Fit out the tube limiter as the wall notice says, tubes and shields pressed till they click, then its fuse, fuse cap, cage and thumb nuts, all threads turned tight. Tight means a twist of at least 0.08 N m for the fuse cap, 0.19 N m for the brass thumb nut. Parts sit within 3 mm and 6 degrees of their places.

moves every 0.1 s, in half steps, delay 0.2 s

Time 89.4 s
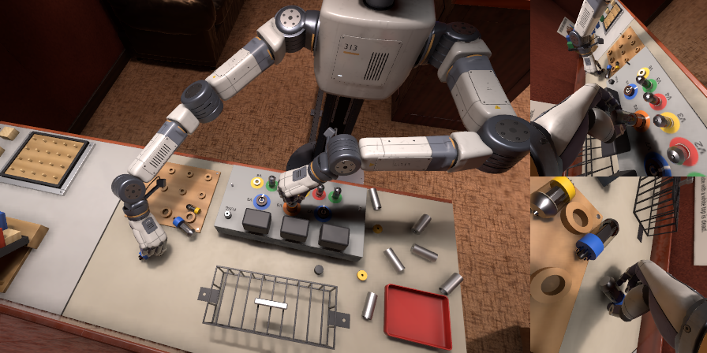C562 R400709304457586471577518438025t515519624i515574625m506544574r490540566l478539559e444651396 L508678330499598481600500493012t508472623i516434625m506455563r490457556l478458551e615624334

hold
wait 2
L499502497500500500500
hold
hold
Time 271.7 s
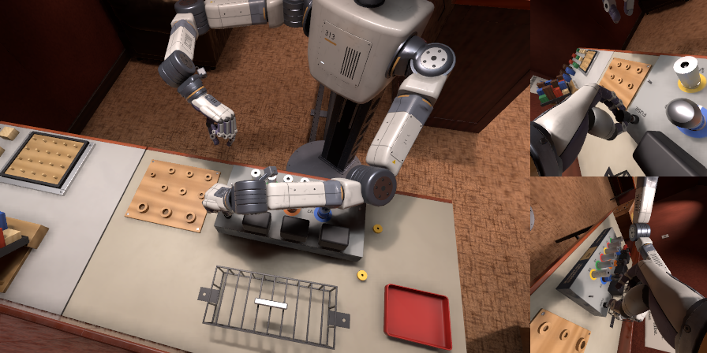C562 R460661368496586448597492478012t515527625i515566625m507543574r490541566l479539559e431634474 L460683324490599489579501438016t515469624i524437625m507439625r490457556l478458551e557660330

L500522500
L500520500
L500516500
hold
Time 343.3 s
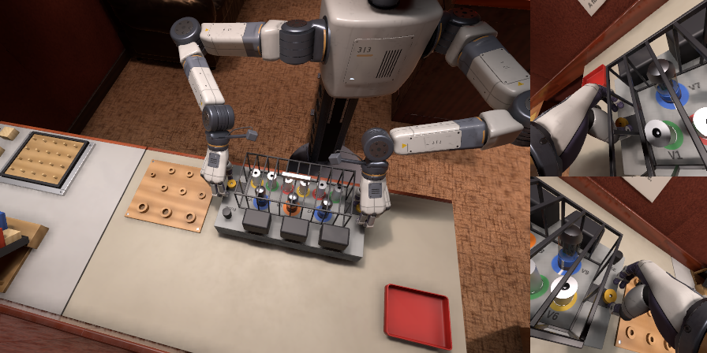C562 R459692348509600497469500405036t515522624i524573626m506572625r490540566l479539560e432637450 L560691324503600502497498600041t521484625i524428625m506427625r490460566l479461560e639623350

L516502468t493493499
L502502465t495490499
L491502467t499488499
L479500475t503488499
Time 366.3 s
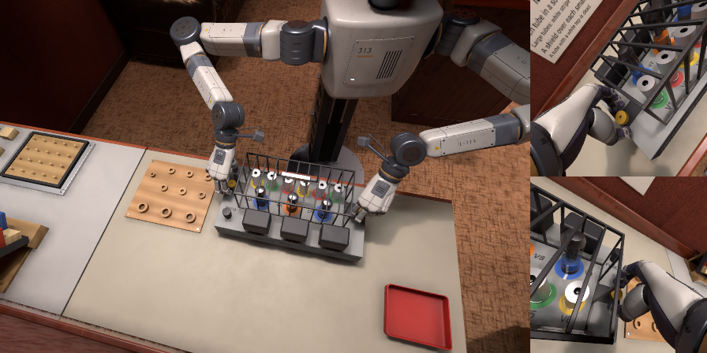C562 R462692349510599495457500410038t515521624i524573625m506573625r490540562l479539556e432636449 L560692327500600500559500581039t516480624i525426626m506427625r490459562l478460556e655620354

Rr500500502 Lr500501503
Ri500499500r500500502l500500502 Ll500500502
Rr500500502
hold
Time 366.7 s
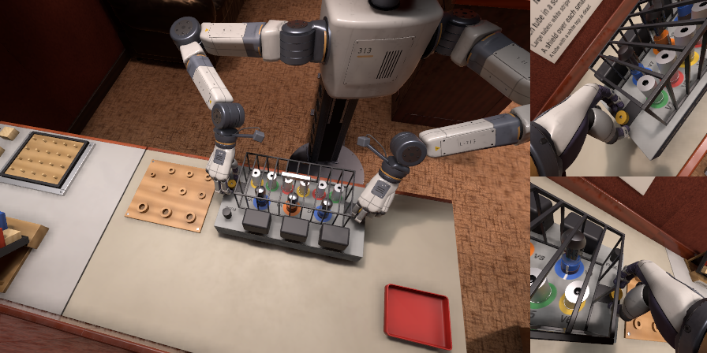C562 R462692349510599495457500410037t515521624i524572625m506572625r490541565l478539559e432636449 L560692327500600500559500581036t516479624i524428625m506428625r490460566l479461559e655620354

hold
L498500499
L497500501
Li499500500
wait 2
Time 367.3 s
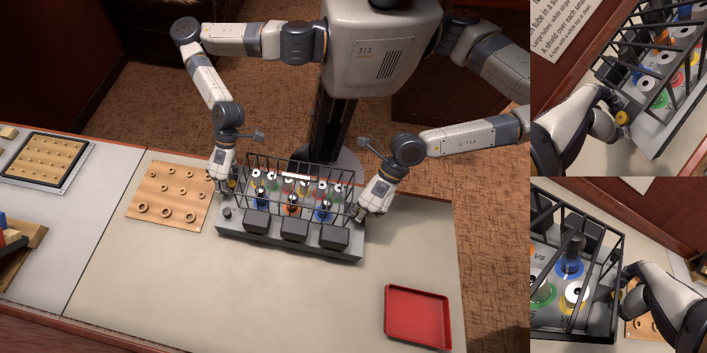C562 R462692349510599495457500410036t515521624i524572625m506572625r490540566l478539560e432636449 L560692327500600500559500581036t516479624i524427625m506428625r490460566l479461559e654620354

R500500500502470501500 L501474496
R498500499502438501500 L505444493
R496498499500416500500e505492521 L506408489
R498498499498414499500e499478502 L505392493
R498498499498412499500 L501382496e508426520
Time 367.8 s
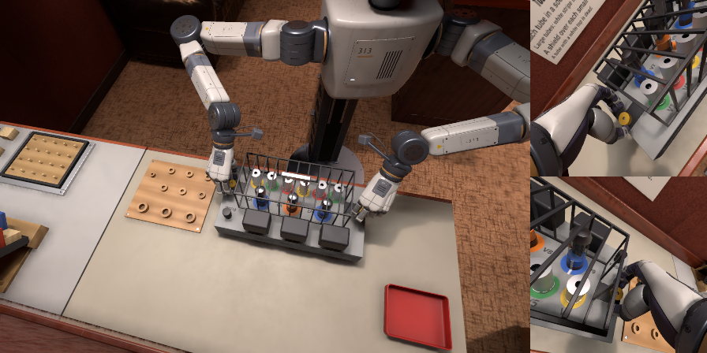C562 R462692350510599499480501402036t515521624i524572625m506572625r490540566l478539560e432635452 L560685326500600500559500581036t516479624i523427625m506428625r490460566l479461559e656615355

R501500498498416499500 L500388500
R501498496498442499500 L496412505
L494438511
R502500501500492500500 L495468509
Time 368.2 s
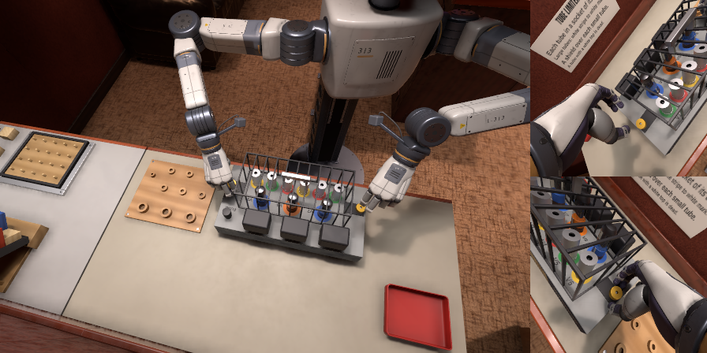C562 R462692350510599504534500406036t515521624i524572625m506572625r490540566l478539560e431632449 L561664326500600500559500581036t516479624i523427625m506428625r490460566l479461559e657603359

hold
hold
L500502500
hold
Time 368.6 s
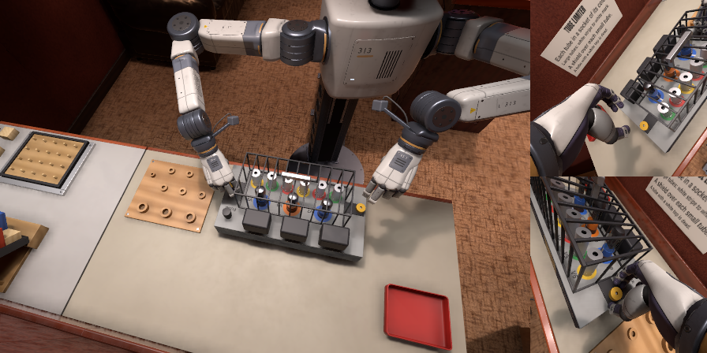C562 R462692350510599504541500409036t515521624i524572625m506572625r490540566l478539560e431632448 L560658327500600500559500581036t516479624i523427625m506428625r490460566l479461559e657601359

Rt500504500i500495500m500495500
hold
Rt500504500i500495500m500495500
Rt500503500i500495500m500495500
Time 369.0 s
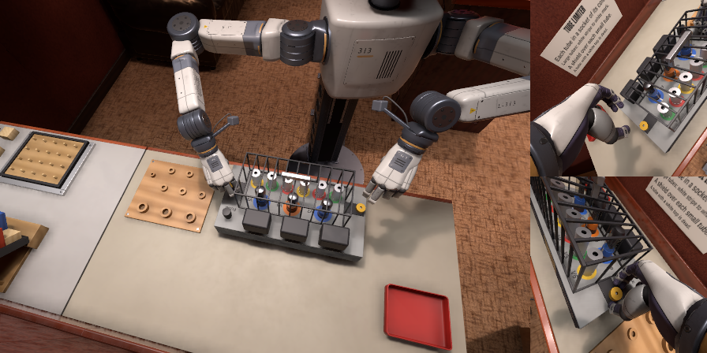C562 R462692349510599504541500409030t515524624i524568625m506569625r490540566l478539560e431632448 L560658327500600500559500581036t516479624i523427625m506428625r490460566l479461559e657601359

Rt500503500i500495500m500495500
Rt500503500i500494500m500495500
Rt500504501i500496500m500499500
Rt500503500i499497499m500497499
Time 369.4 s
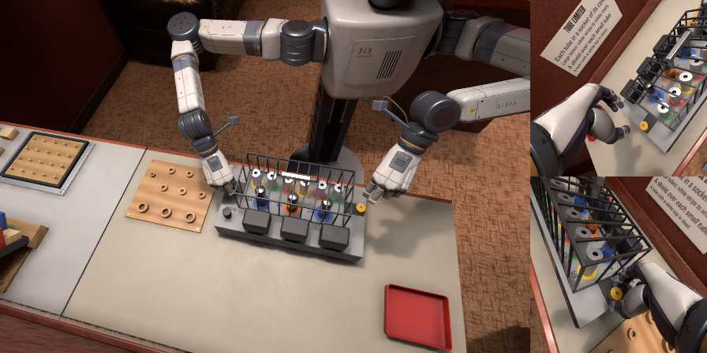C562 R462692349510599504541500409021t515527624i524563626m506564626r490540566l478539560e431632448 L560658327500600500559500581036t516479624i523427625m506428625r490460566l479461559e657601359

Rt502516495i498492497m500491496r500500498l501500498
Rt502523491i498488495m500487494r500500497
R497500501500508500500t502522492r500500497l501500497
R497500501500522500500t502523492i498487496m499487495r500500497
R499498502500536500500r500500497l500500498
R499498502500542500500t503526491i497485495m499486494r500500497l500500498
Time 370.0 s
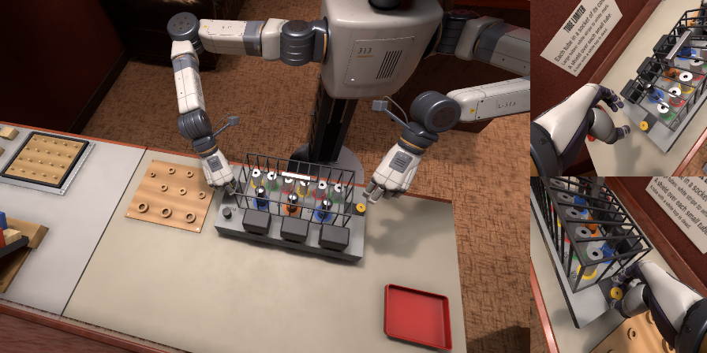C562 R462692349510599504538500408018t515529624i524562625m506563625r490540563l479539557e431632449 L560658327500600500559500581036t516479624i523427625m506428625r490460566l479461559e657601359

R497500501500542500500t505529489i497484494m500484493r500500497l500500498e505500517
R497500501500542500500t507531487i496483493m500483492l500501498
R497500501500542500500r500501498l500501498
R496500501502544501500t510531487r500501498l500501498
